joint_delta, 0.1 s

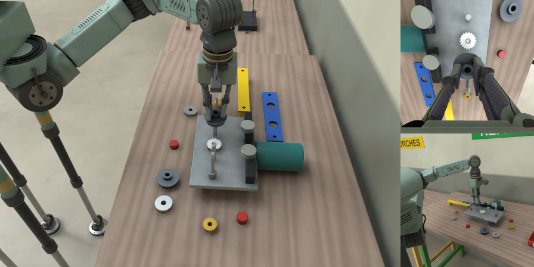R joints -49 111 74 99 66 101 35, 697 -43 148, 0 0 -100, -100 1 0, 21. Torso joints 603. Base. Camera 708 -646 670, -6 70 -71, 100 7 -1

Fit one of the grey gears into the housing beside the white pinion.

R499497503504503496498497 B500500500
